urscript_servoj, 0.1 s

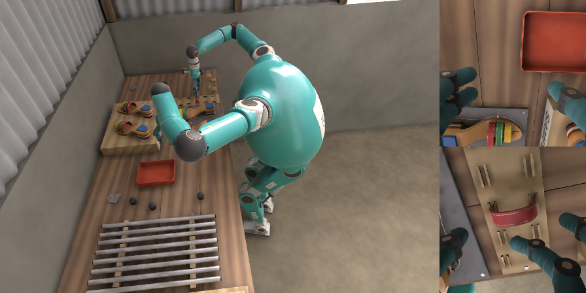R joints 97 80 -73 113 -87 82 -46, 471 -259 86, 0 0 -100, 20 -98 0, 67, tips 0 -55 146, 12 55 147, -12 4 144. L joints 117 98 -78 127 -70 90 74, 385 294 200, -1 0 -100, 95 32 -1, 73, tips 0 46 145, 12 -44 146, -12 -44 147. Torso joints 406. Base. Camera -45 1010 956, 21 -67 -71, -97 -25 -4
servoj([1.6995, 1.3890, -1.2750, 1.9707, -1.5121, 1.4392, -0.7944]) # right
rq_move(119) # right
set_thumb([0.000, -0.055, 0.146]) # right
set_index([0.012, 0.055, 0.147]) # right
set_middle([-0.012, 0.004, 0.144]) # right
servoj([2.0413, 1.7153, -1.3569, 2.2170, -1.2178, 1.5728, 1.2860]) # left
rq_move(107) # left
set_thumb([0.000, 0.046, 0.145]) # left
set_index([0.012, -0.044, 0.146]) # left
set_middle([-0.012, -0.044, 0.147]) # left
set_torso([0.406])
set_base([0.000, 0.000, 0.0000])

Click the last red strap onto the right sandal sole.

servoj([1.6904, 1.3832, -1.2788, 1.9702, -1.5230, 1.4314, -0.7904]) # right
rq_move(139) # right
set_thumb([0.000, -0.046, 0.146]) # right
set_index([0.012, 0.050, 0.147]) # right
set_middle([-0.012, 0.004, 0.146]) # right
rq_move(108) # left
set_thumb([0.000, 0.046, 0.146]) # left
set_base([0.000, 0.000, -0.0001])
